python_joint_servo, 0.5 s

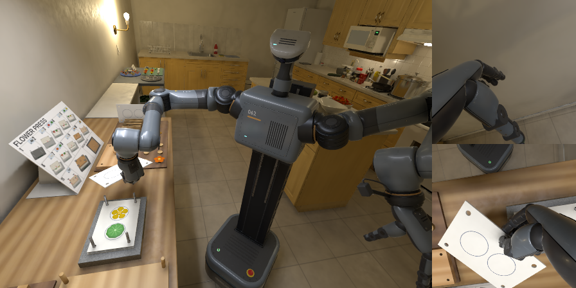R joints 55 71 -54 107 76 -106 -45, 514 -375 1024, -7 -82 -57, -7 57 -82, 0, tips 21 55 117, 25 67 126, 6 66 125, -13 40 66. L joints 61 136 -60 130 -97 72 -99, 379 443 1116, -1 0 -100, -50 -87 1, 96, tips 17 13 122, 29 -106 123, 6 -107 125, -18 -107 121. Torso joints 694. Camera 839 223 1548, -72 -45 -53, -57 82 8
right.servo_j([0.954, 1.247, -0.947, 1.874, 1.329, -1.845, -0.785])
right.gripper.move(0.000)
right.move_thumb(0.021, 0.055, 0.117)
right.move_index(0.025, 0.067, 0.126)
right.move_middle(0.006, 0.066, 0.125)
right.move_ring(-0.013, 0.040, 0.066)
left.servo_j([1.062, 2.369, -1.054, 2.272, -1.698, 1.250, -1.724])
left.gripper.move(0.096)
left.move_thumb(0.017, 0.013, 0.122)
left.move_index(0.029, -0.106, 0.123)
left.move_middle(0.006, -0.107, 0.125)
left.move_ring(-0.018, -0.107, 0.121)
torso.move(0.694)

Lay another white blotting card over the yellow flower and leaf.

right.servo_j([1.088, 1.070, -1.187, 1.935, 1.013, -1.802, -1.074])
right.move_thumb(0.023, 0.070, 0.108)
right.move_index(0.024, 0.052, 0.122)
right.move_middle(0.006, 0.056, 0.121)
left.servo_j([1.064, 2.371, -1.054, 2.271, -1.696, 1.250, -1.726])
